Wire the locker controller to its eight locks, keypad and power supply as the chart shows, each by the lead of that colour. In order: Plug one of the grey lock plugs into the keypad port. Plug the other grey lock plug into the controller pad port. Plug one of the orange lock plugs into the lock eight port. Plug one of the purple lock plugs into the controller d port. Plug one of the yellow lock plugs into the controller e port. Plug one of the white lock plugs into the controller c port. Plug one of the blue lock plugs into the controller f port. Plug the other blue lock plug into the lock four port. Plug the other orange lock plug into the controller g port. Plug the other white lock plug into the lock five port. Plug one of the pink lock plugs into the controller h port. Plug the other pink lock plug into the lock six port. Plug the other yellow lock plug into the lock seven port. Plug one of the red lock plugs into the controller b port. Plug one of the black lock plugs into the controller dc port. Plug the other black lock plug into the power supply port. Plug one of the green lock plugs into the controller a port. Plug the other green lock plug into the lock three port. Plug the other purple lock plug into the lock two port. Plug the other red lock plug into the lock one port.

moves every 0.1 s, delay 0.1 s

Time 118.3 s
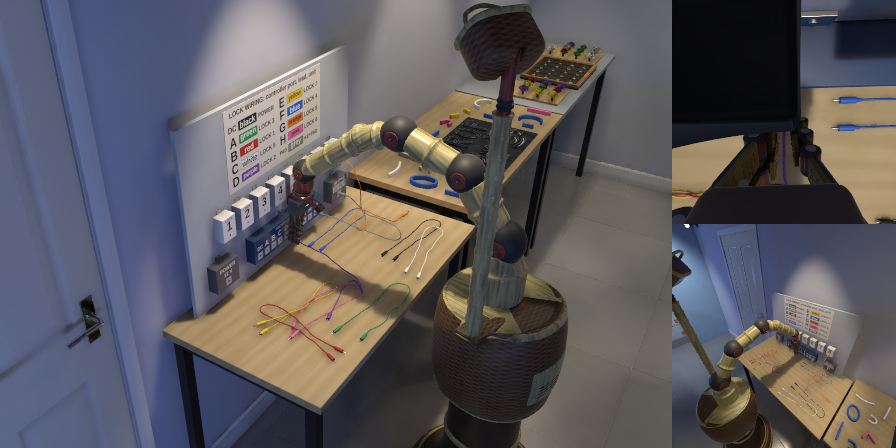C532 R471836760488599507551500586010e554709705

R492491505
R490491507
R489493508
R490494508
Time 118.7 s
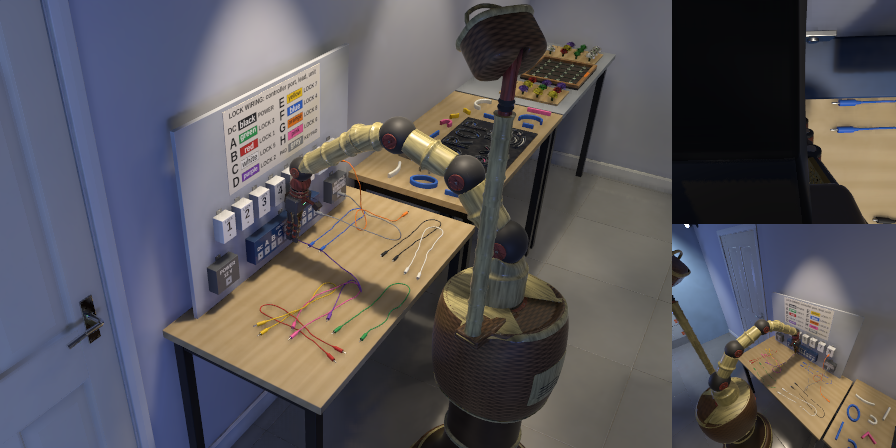C532 R469835761489599506551500586010e552712706

hold
R495495504
R499495501
R501496500
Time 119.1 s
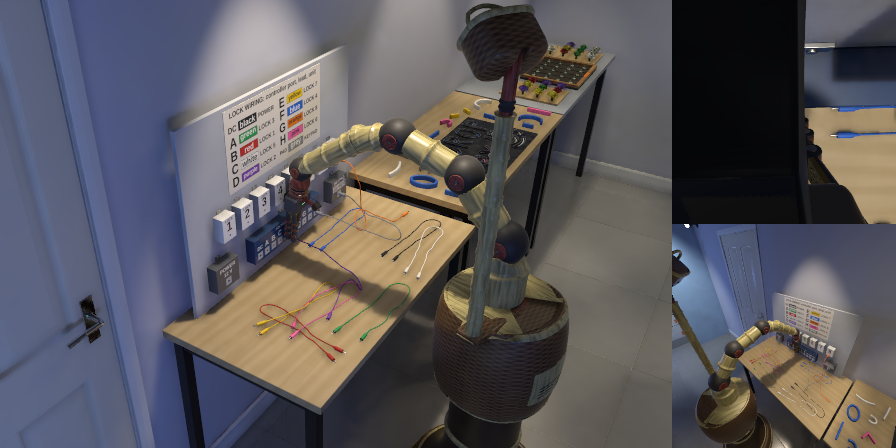C532 R468835762487599508551500586011e552712706

hold
hold
hold
hold
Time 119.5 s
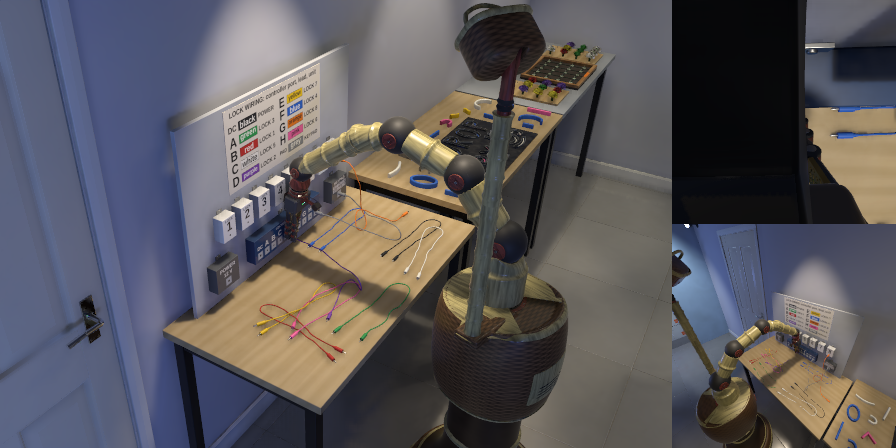C532 R468835762487599508551500586010e552711706

hold
hold
R502496500500500500515
hold
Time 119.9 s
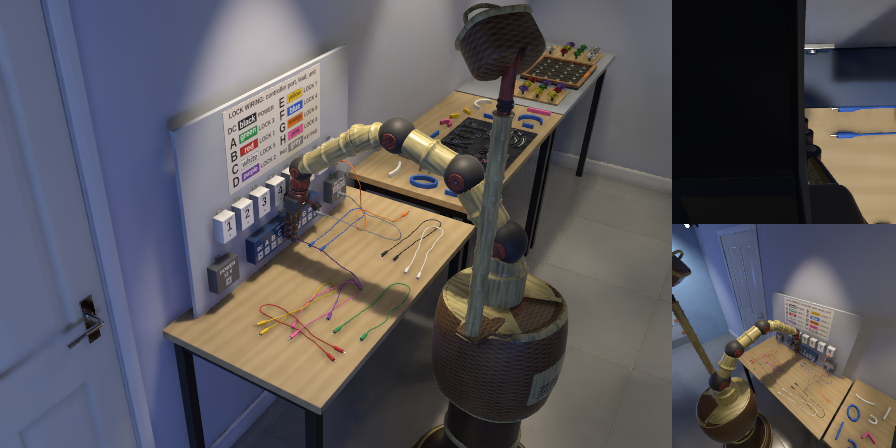C532 R468835762487599508551500586010e552711706

hold
hold
hold
hold
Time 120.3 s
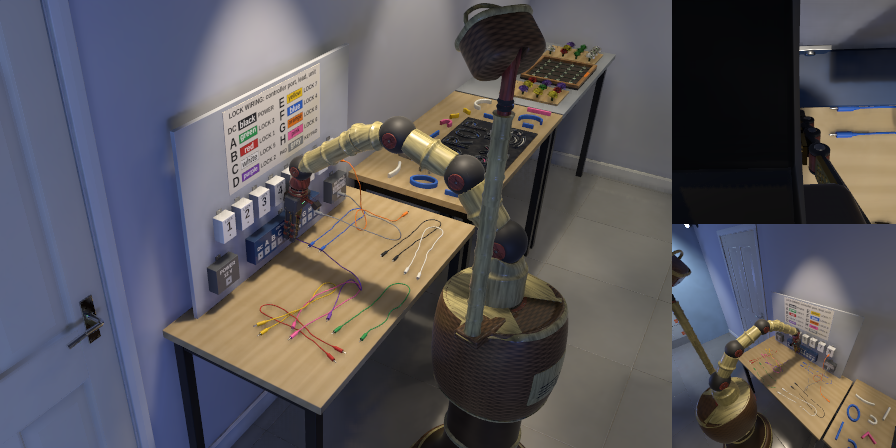C532 R468835762487599508551500586025e552711706

R504496498
R513484492
R522474484500499500500
R529473471500497500500
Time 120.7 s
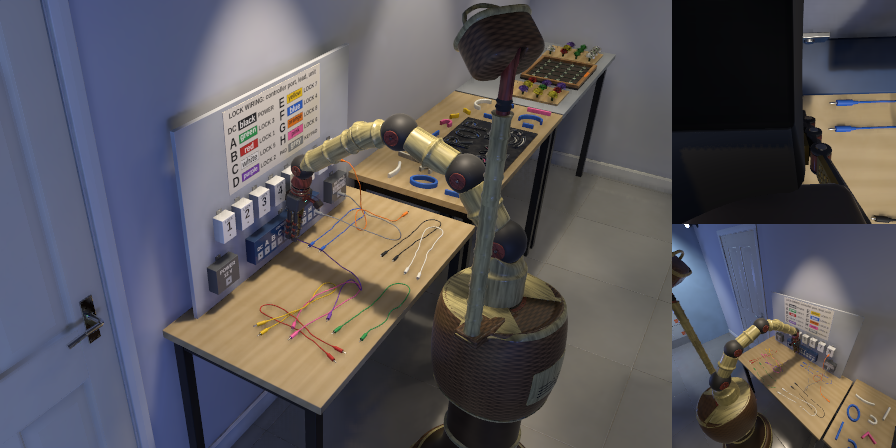C532 R472830759487599508551500586025e557704703

R527481459500494499500
R509490450499489499500
R491496446499485499500
R481500444499483498500
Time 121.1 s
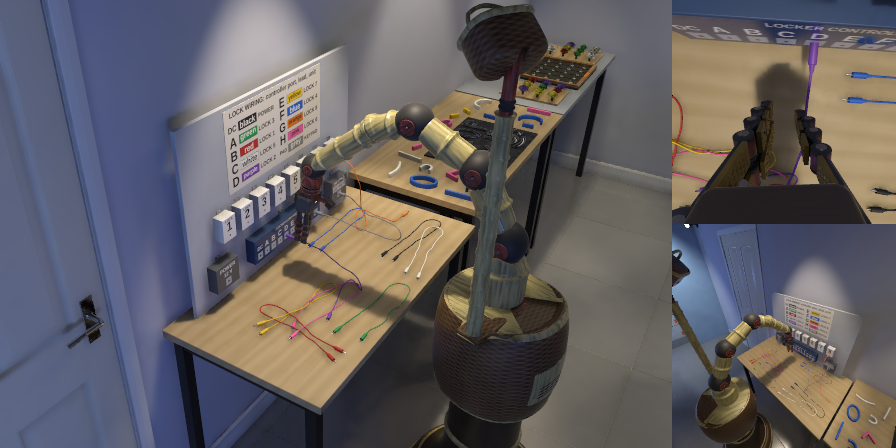C532 R477825739486599506538500593025e561695693

R480499444499482498500
R481498444499482499500
R482497444499482499500
R482497444499482499500
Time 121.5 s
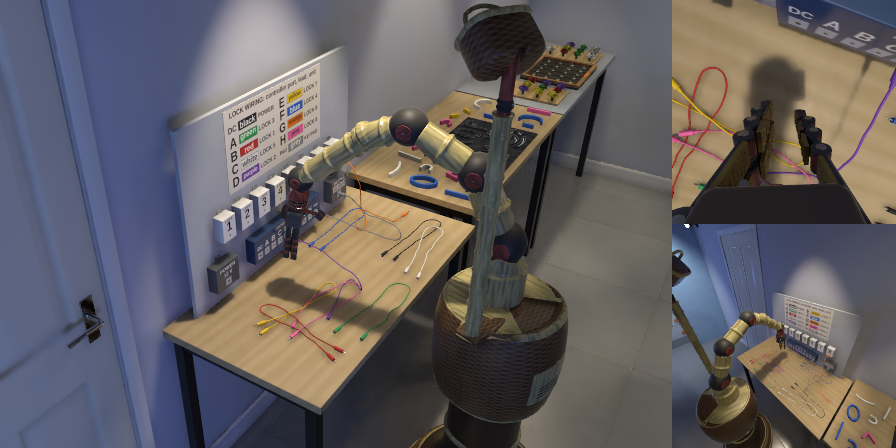C532 R468825716488599502513499599025e557694683

R481498445499482500500
R480499445499483500500
R480498445499483499500
R481497446499482499500
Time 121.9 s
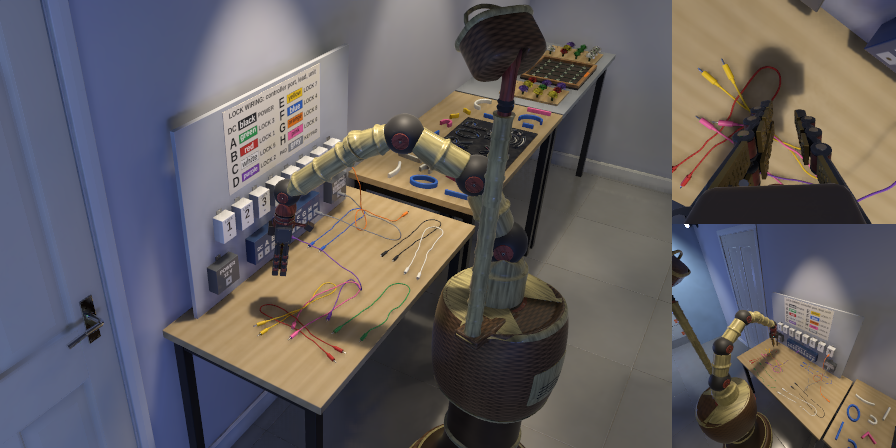C532 R459825692489599499487499599025e552696673

R483498448499483500500
R485498455500486500500
R489498466500489500500
R495498483
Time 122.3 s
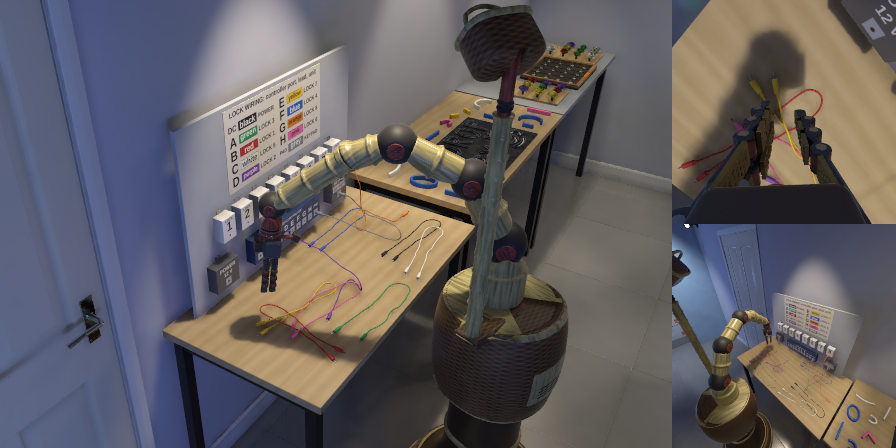C532 R452825673491600497466499594025e548699665

R500498496
R502498501
hold
hold
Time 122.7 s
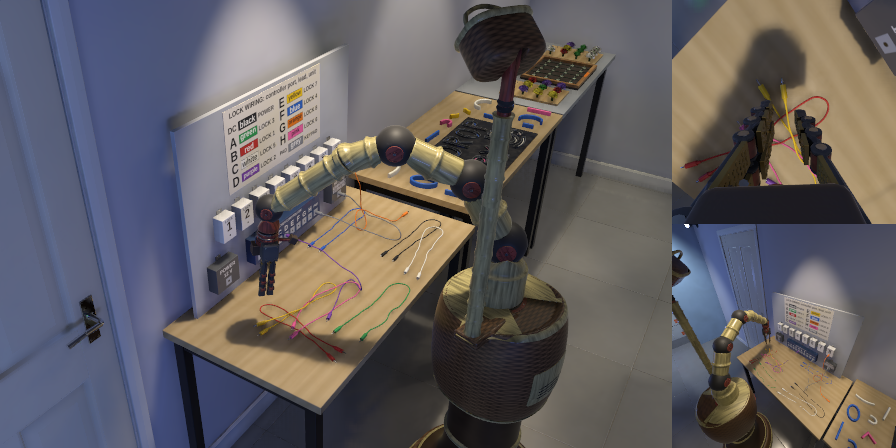C532 R452825672490599497465500594025e548699664

R501515499500497500494
R500533500499495500500
R500547500499494500500
R499548501500493501500
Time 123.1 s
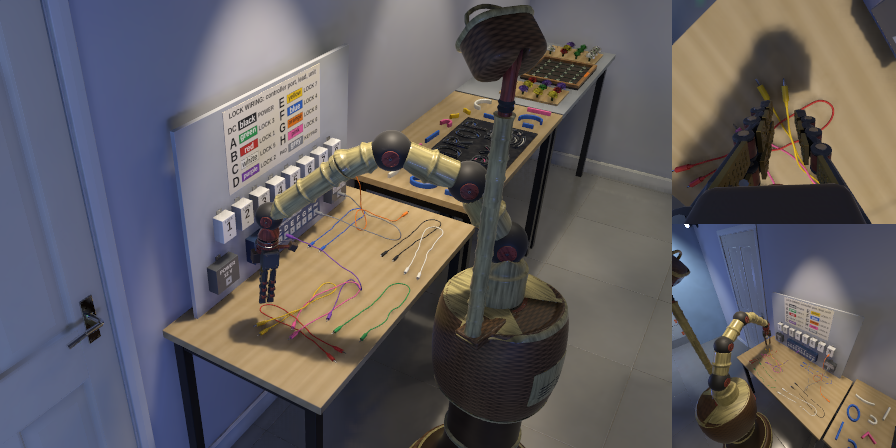C532 R451837672491600495460501592025e543706665

R501547500500495501500
R502542499500497501500
R502528500
R502516500
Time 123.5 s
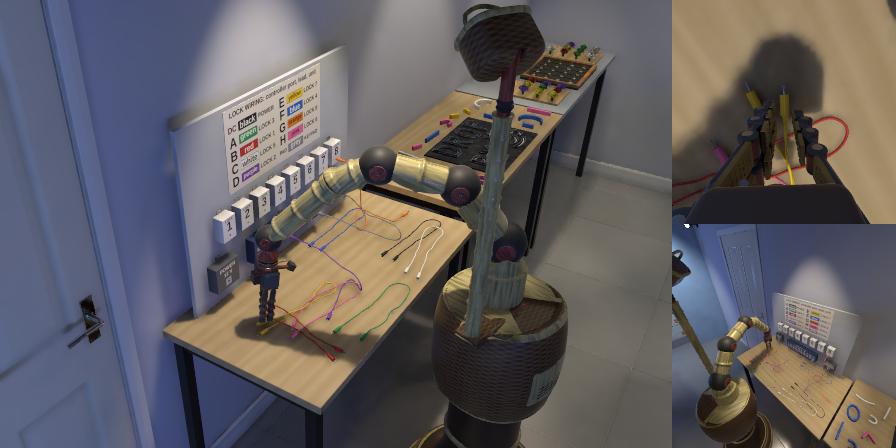C532 R451855672492600495455501589019e537716666

R501507500
R502506500500500501500
hold
hold
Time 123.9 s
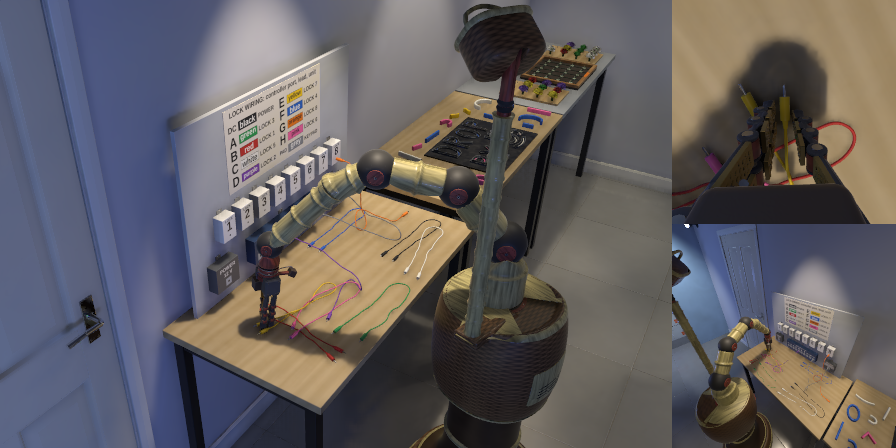C532 R451857672491599495455501589019e536718666

hold
hold
hold
R501501500500500501480
hold
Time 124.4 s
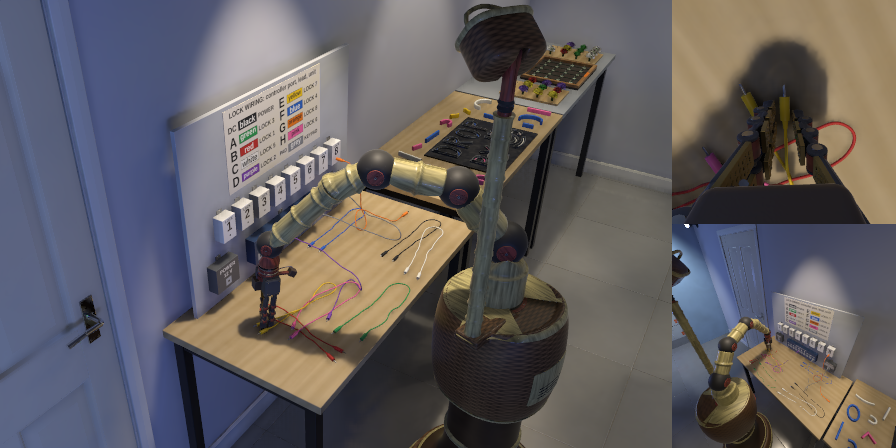C532 R451857672491599494455501589019e536718666

R502500500
R502500500
R502500501501500500500
hold
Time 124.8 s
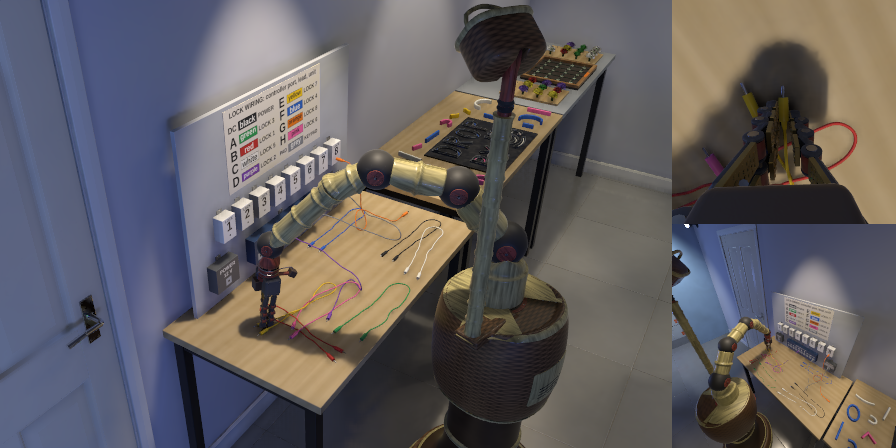C532 R451858672491599494455501589011e536718666

hold
hold
hold
hold
R505481503500503500500
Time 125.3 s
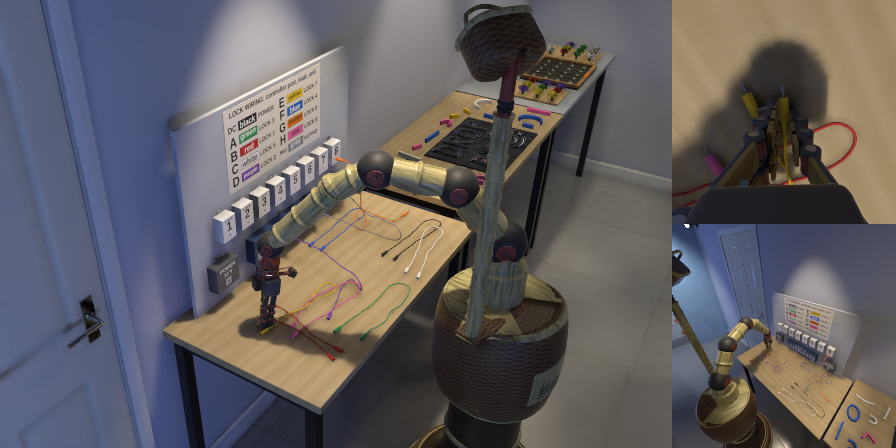C532 R451858672491599495455501589010e536718666

R509461506500506500500
R510442509500508501500
R512437512500509500500
R514438519500509500500
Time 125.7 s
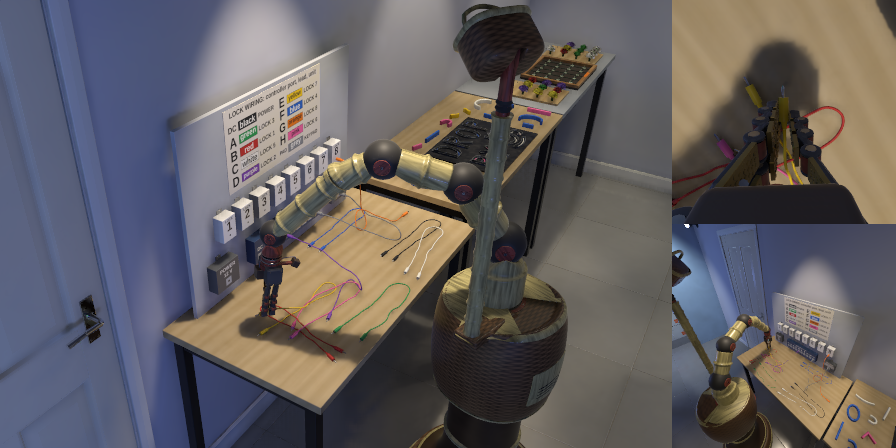C532 R454842675489599496463500593010e545704667

R518443527500508499500
R524449533500507499500
R528452537500507499500
R530454539500507499500
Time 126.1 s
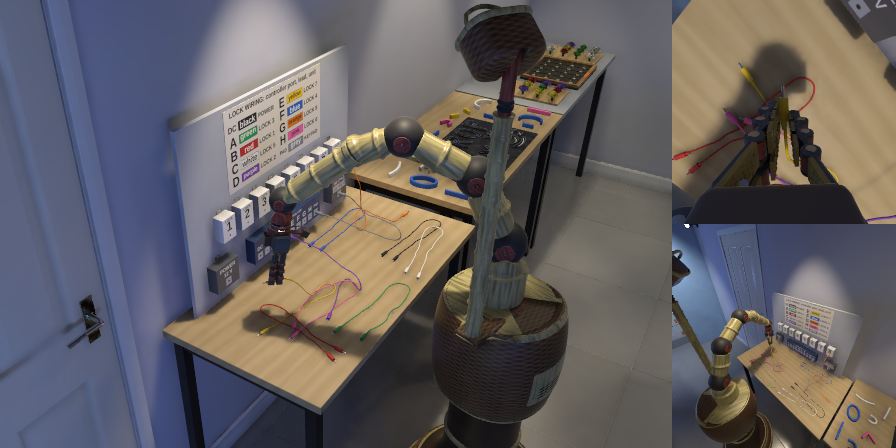C532 R462819686488599497473500596010e558690671

R530455539500506499500
R530455539500506499500
R531456539500507499500
R531455539501507499500
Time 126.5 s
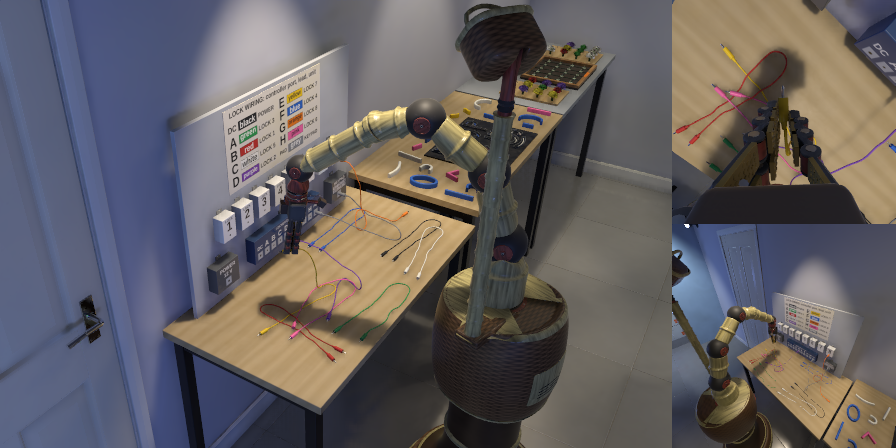C532 R474801703488599497483501598010e572680675

R531455539501506499500
R530455539500506499500
R530456539500506499500
R530455539500507499500
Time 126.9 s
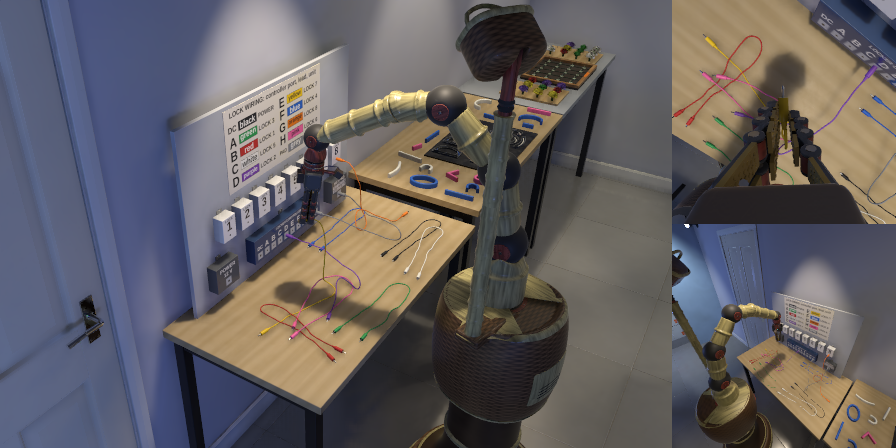C532 R486783719488599498492501600010e584673678

R531455539501507499500
R531455539501506499500
R531455539500506499500
R530455540500507499500
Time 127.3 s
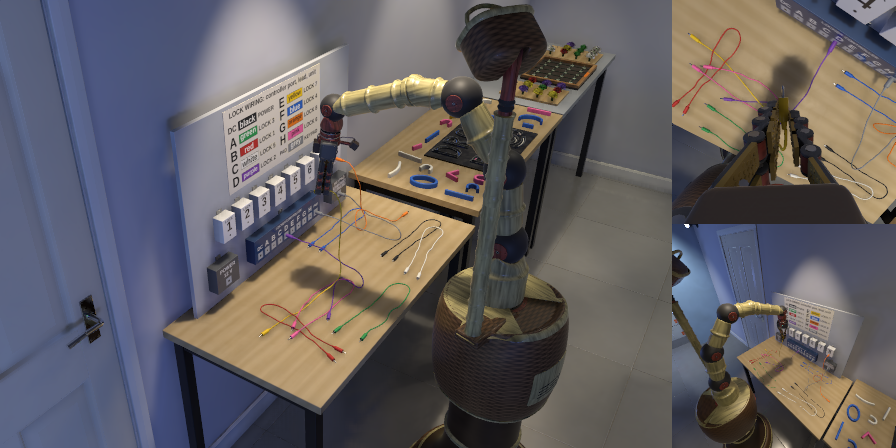C532 R500763737488599500502501600010e593669679

R530457540500507499500
R529464542501508499500
R526477542501510500500
R511509531501511500500
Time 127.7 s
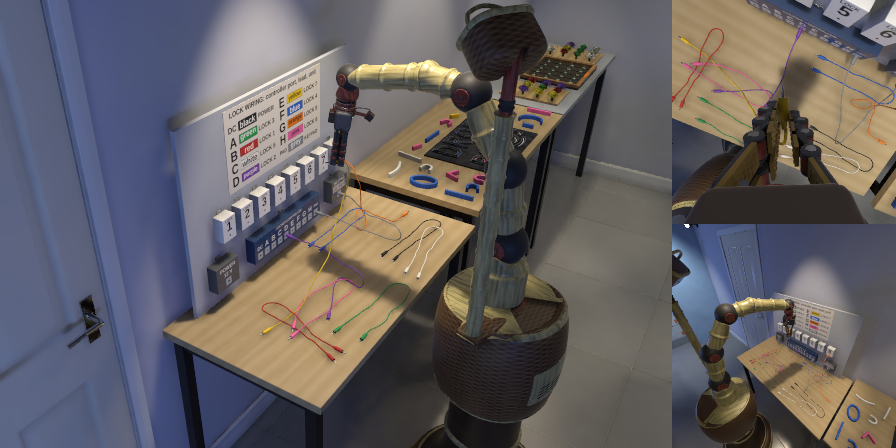C532 R510750752488599501512500599010e597668683

R495541516501511501500
R484561505501509500500
R482561501501509501500
R482560500501509502500
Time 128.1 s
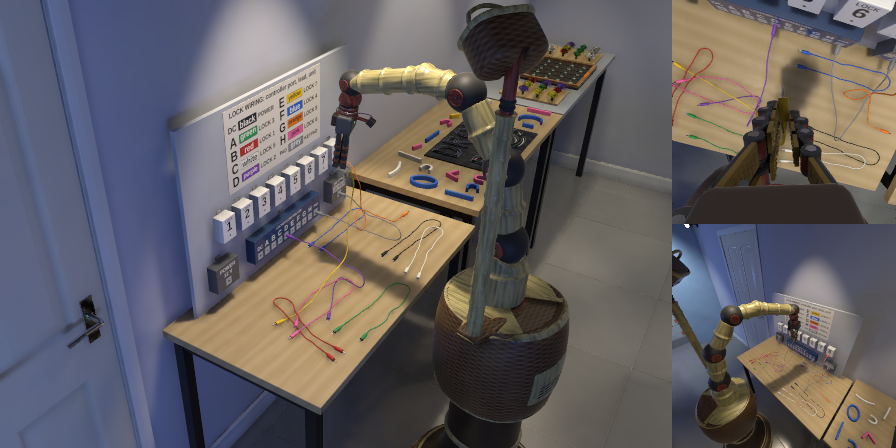C532 R507767759489599503526500596010e590673689

R484560500501508503500
R484560500501508503500
R483561500501508502500
R482561500501508502500
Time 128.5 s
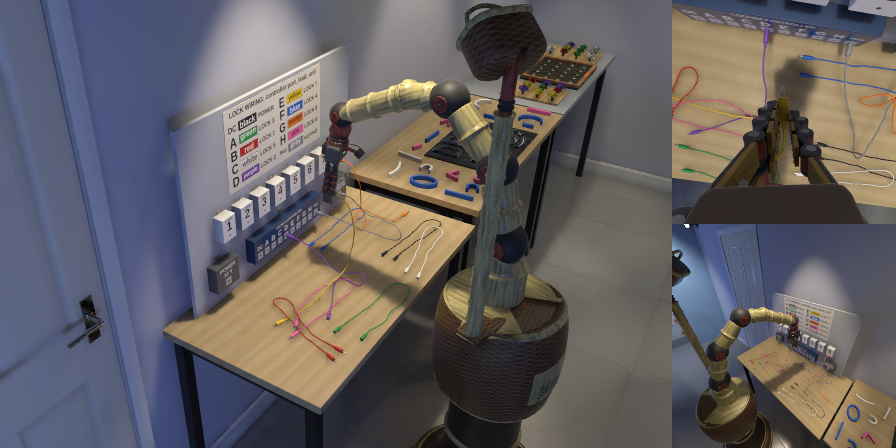C532 R500793759487599505538500592010e581681695

R482561501501508502500
R482560501501508502500
R481559503501507502500
R477553507501505502500
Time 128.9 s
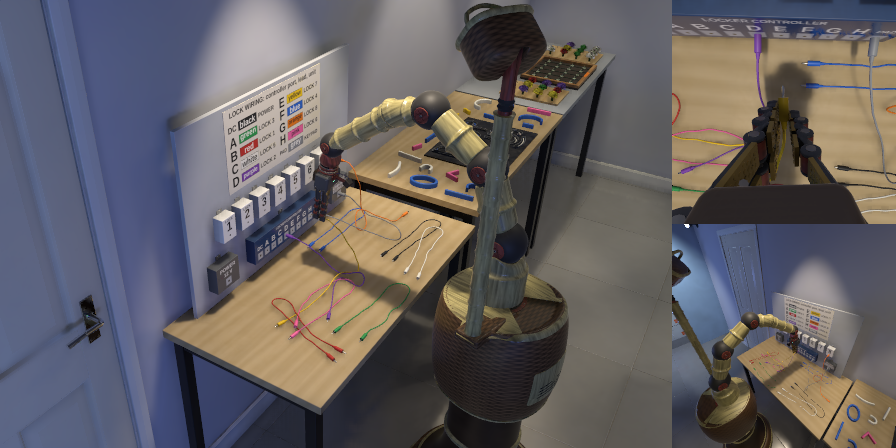C532 R490822760486599508550500587010e569693701

R475544511501503502500
R477528513
R481513511
R489502506
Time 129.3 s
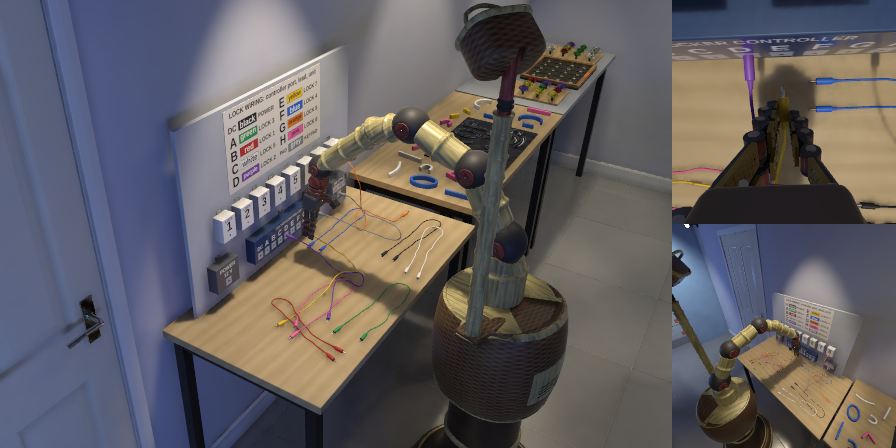C532 R481835765486599509552500585010e560705707

hold
R501497500
R501498500
hold
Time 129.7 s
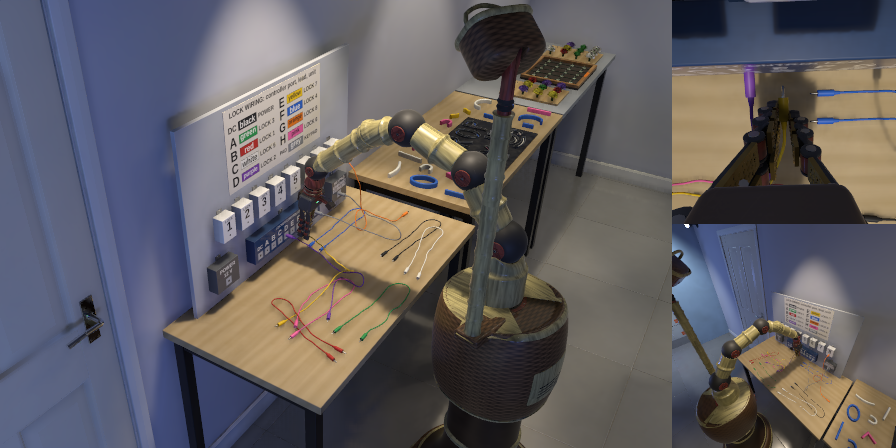C532 R480835765485598509552500586010e559706707

hold
hold
R497498503500501500500
R493498505
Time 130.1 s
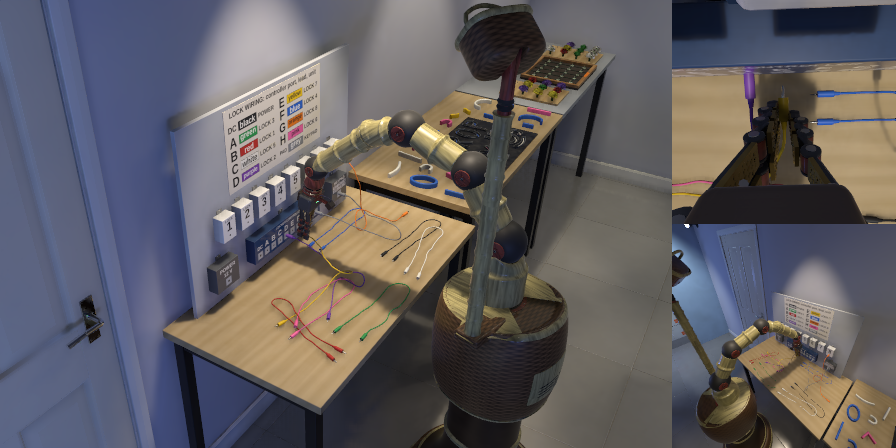C532 R479836766485598509552500585010e559707707

R492498506
R494498505
R496496504
R495496504
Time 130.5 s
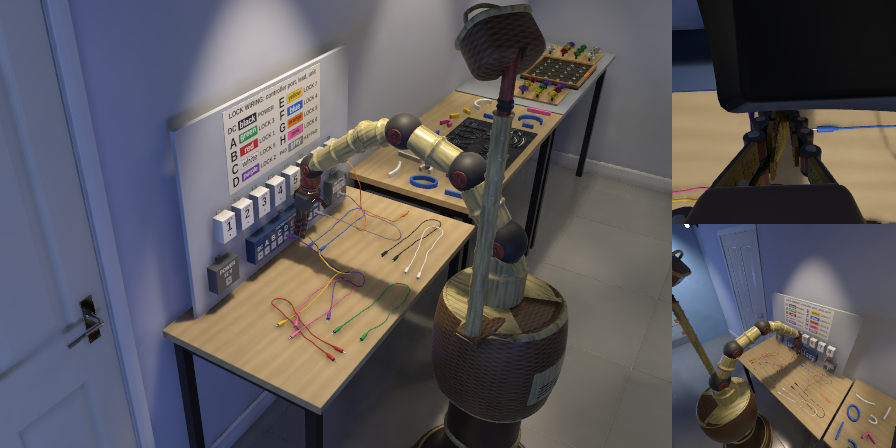C532 R476835768486599509552500585010e557709709

R492496506
R491496507
R491495507
R490495507
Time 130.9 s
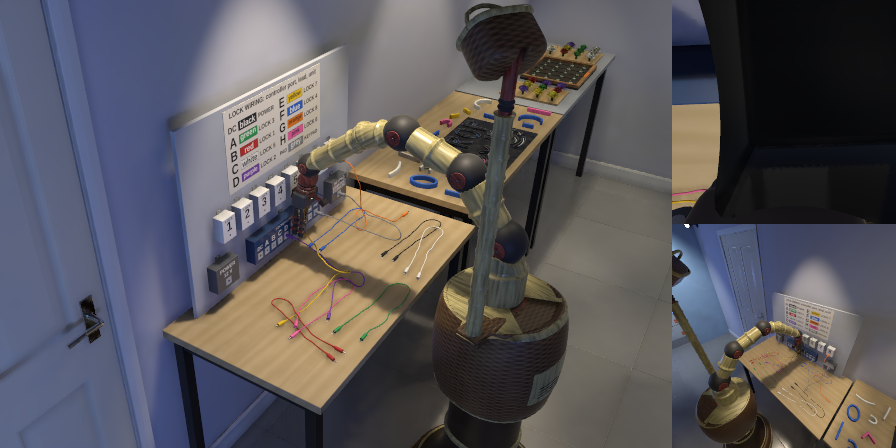C532 R474835769487599508552500585010e555712710

R490495508
hold
R497494503
R500495501
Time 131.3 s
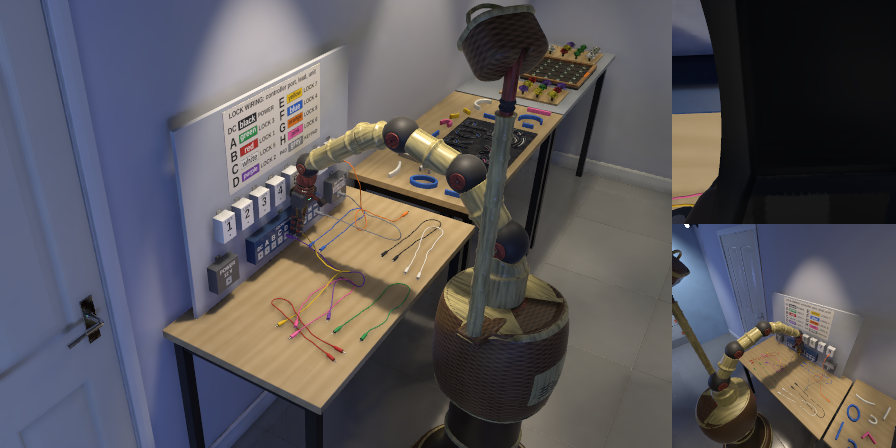C532 R473835770485598509552500585011e554712710

R501496501
hold
hold
R501496501500500501514
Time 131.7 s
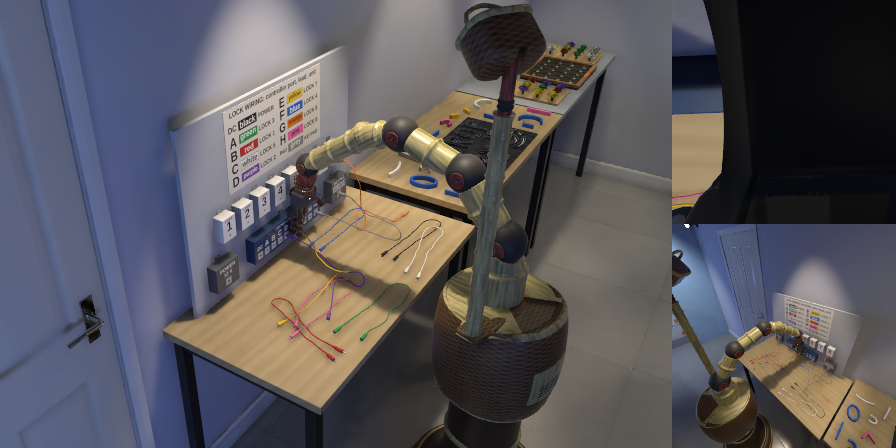C532 R473835770486599509552500585010e555712710

hold
hold
hold
hold
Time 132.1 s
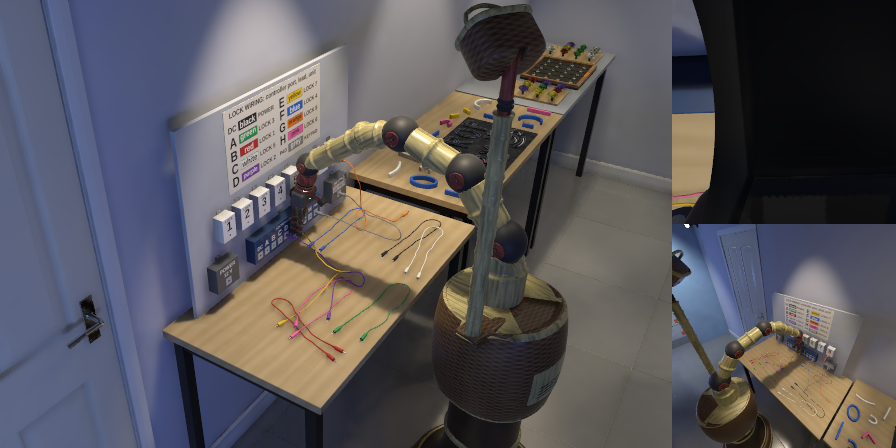C532 R473835770486599508552501585014e555711710

hold
hold
hold
R506491496
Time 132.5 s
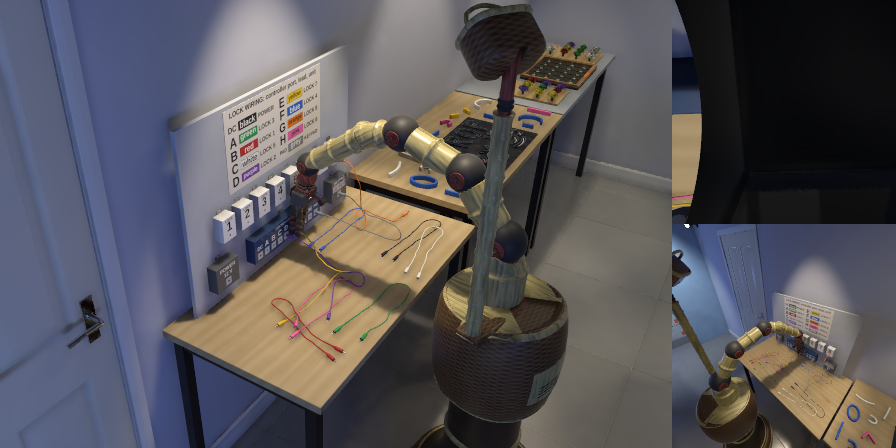C532 R473835770485599508552500585024e555711710

R515479491
R530472484500498500500
R544476478500495500500
R553485478500488499500
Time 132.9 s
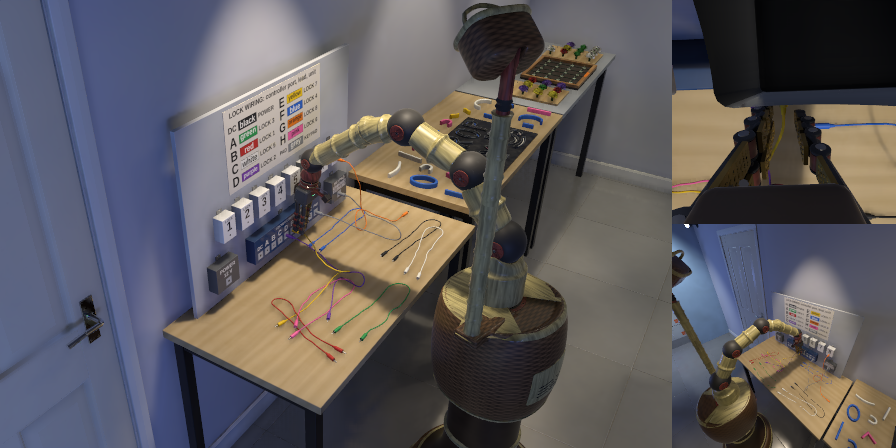C532 R481827765485598509551500586025e564699704

R558493484499478498500
R560498489499471498500
R560500491499468498500
R561499490499466498500
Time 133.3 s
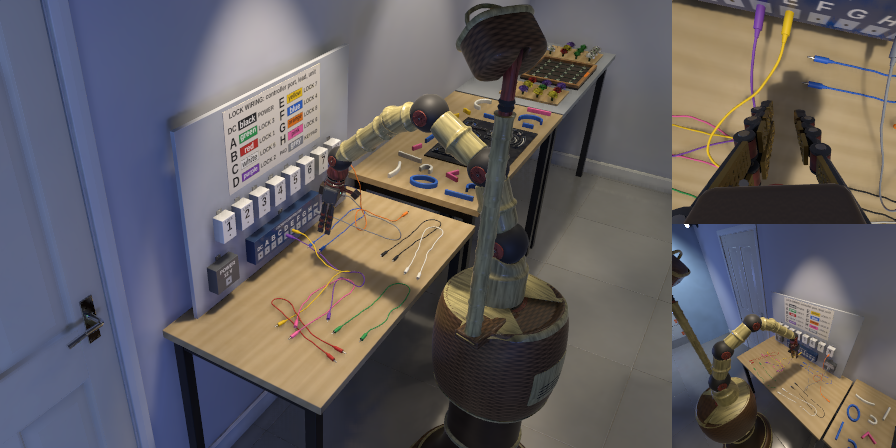C532 R504825759484599504520500598025e578689701

R561498490500466497500
R561499491500466497500
R561500491500466498500
R562499491500466498500
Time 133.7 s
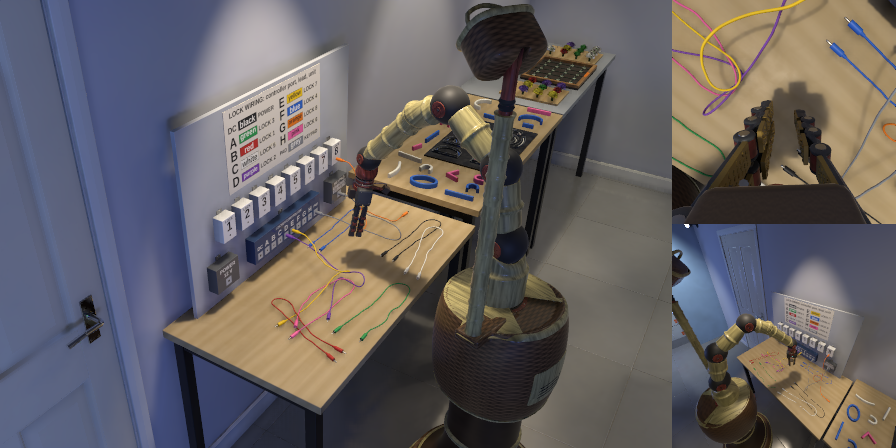C532 R532825754486599496466499594025e591683699

R562499491500466498500
R561499491501466497500
R560500491501467497500
R555499492501469498500
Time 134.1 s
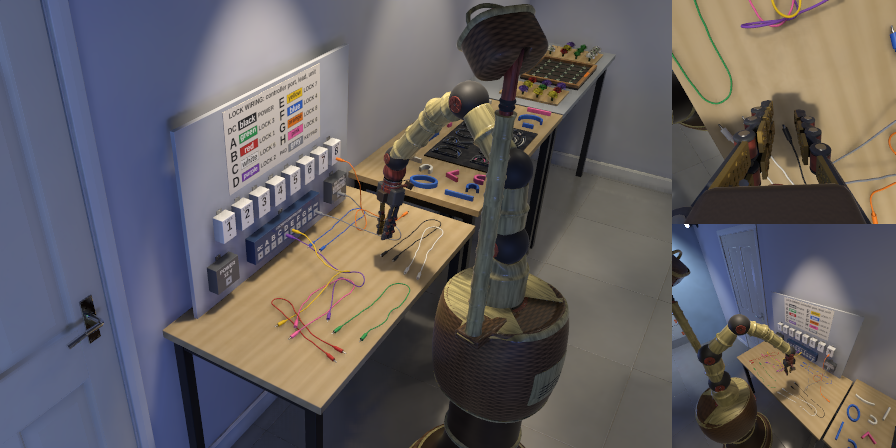C532 R554825751491599492430499571025e602679696

R548499493500474498500
R533499496500482498500
R516499498500491499500
R504499499500497499500
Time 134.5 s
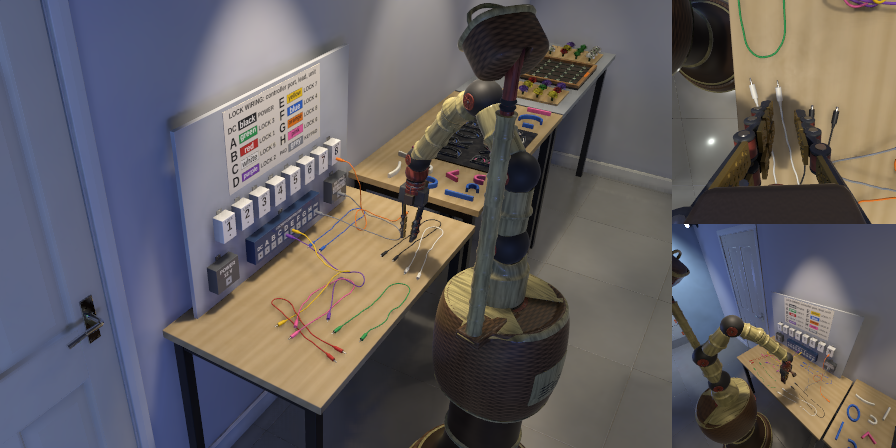C532 R571825748495599490411499545025e608677694

hold
hold
hold
hold
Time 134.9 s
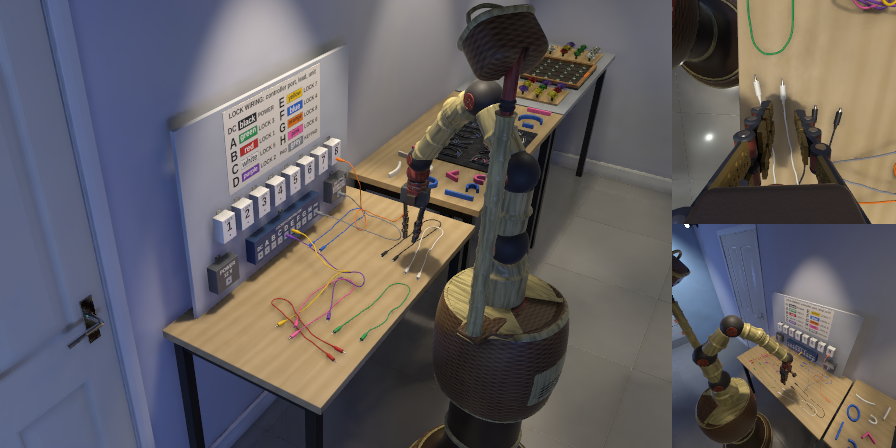C532 R571825748495599490410500544025e607677694

R502499499
hold
hold
hold
R501515499
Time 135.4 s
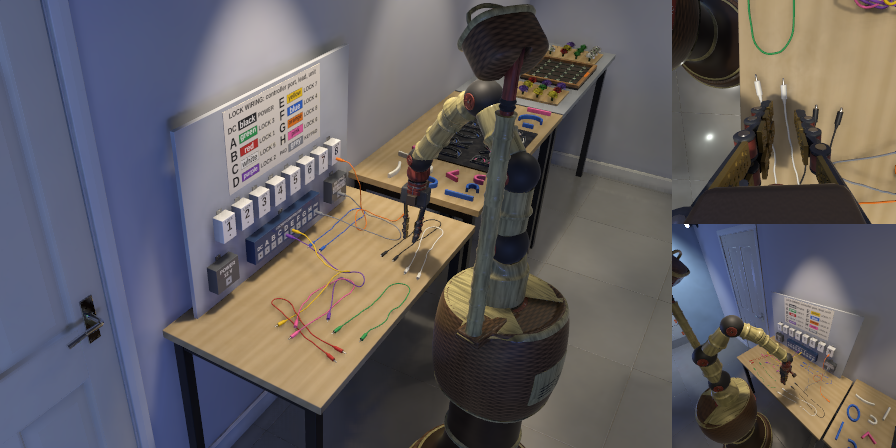C532 R572825748496599490410500544025e608677694

R501533499
R501546499500499500500
R500548500
R501548499501499501500
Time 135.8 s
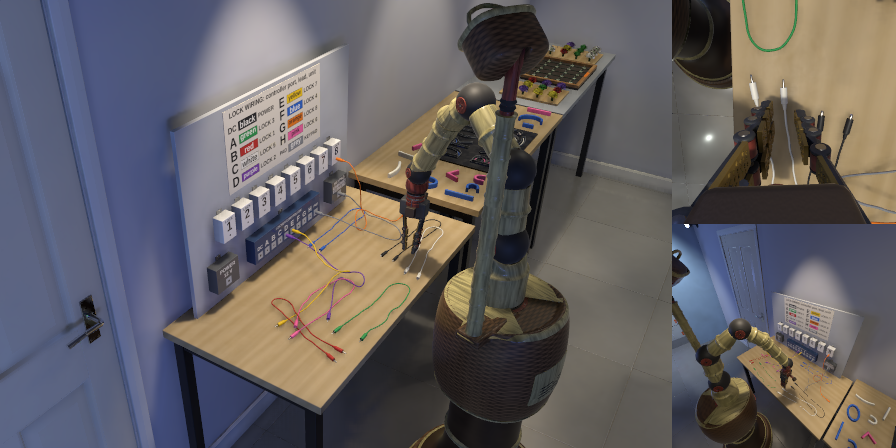C532 R571842748496599490410501543025e602686704

R501542498
R501529499
R501516499
R501508500501500500500
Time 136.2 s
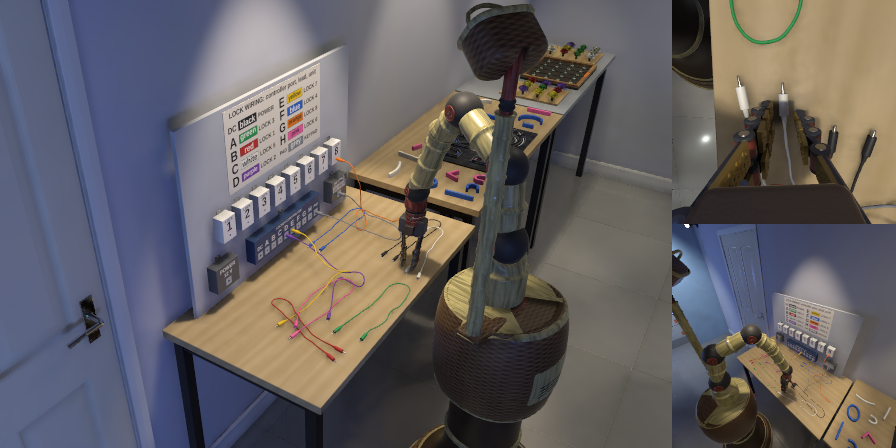C532 R572856748495599490410500543025e598694711

R501506499
hold
hold
R500501499500500500475
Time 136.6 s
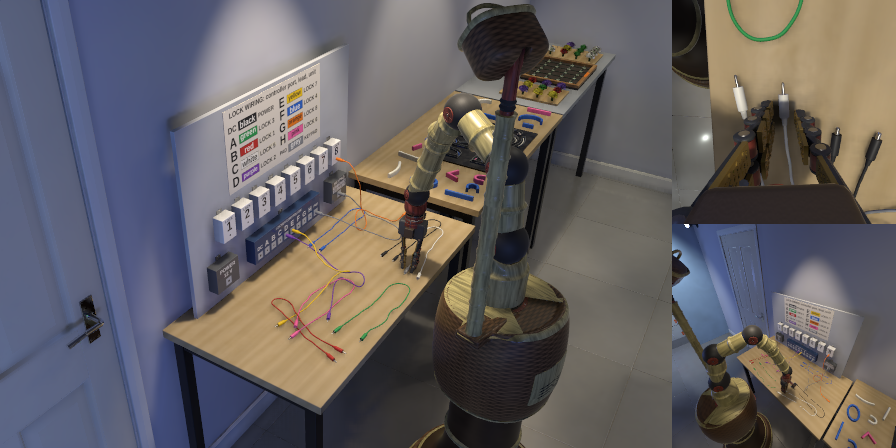C532 R572857748496600491410500543025e597695712

hold
hold
hold
hold
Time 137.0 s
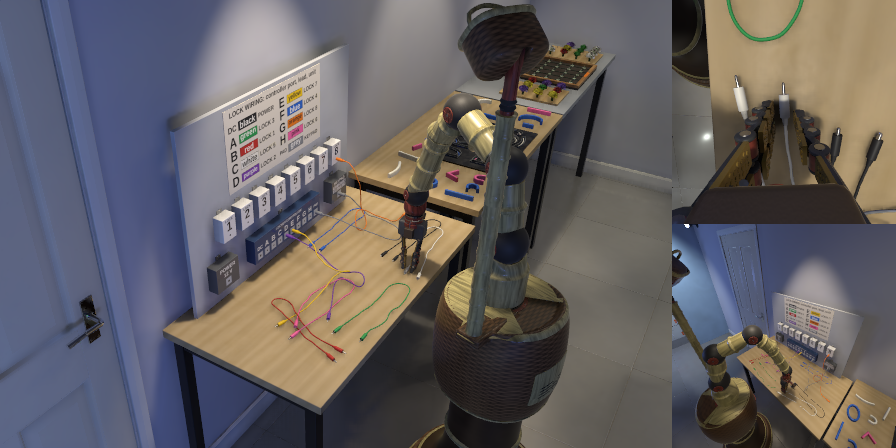C532 R572857748497600491410501543016e597695712

hold
hold
R501500499500500501500
hold
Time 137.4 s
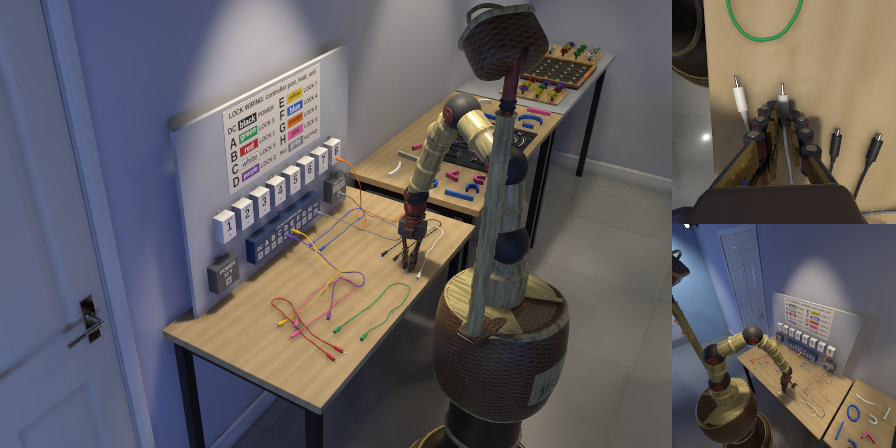C532 R572857748496600491410500543011e597695712

hold
R501483503500503501500
R499465506500506501500
R491449505500510500500
